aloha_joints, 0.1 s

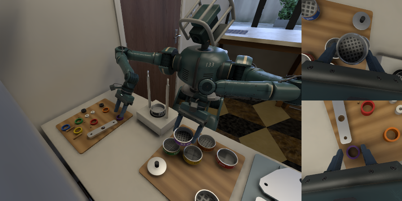R joints 116 66 -117 121 -116 73 78, 488 -316 52, 52 -17 -84, -31 -95 1, 49. L joints 107 33 -95 106 -102 74 61, 520 74 116, 49 -14 -86, -26 -97 1, 76. Torso joints 240. Base. Camera 914 168 573, -69 -43 -59, -50 86 -4
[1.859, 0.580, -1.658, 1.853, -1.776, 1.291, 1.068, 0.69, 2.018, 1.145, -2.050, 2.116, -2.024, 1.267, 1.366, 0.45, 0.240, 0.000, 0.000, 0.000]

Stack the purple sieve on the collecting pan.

[1.925, 0.538, -1.645, 1.985, -1.726, 1.418, 1.341, 0.62, 2.012, 1.145, -2.054, 2.117, -2.032, 1.261, 1.370, 0.45, 0.242, 0.000, 0.000, 0.000]
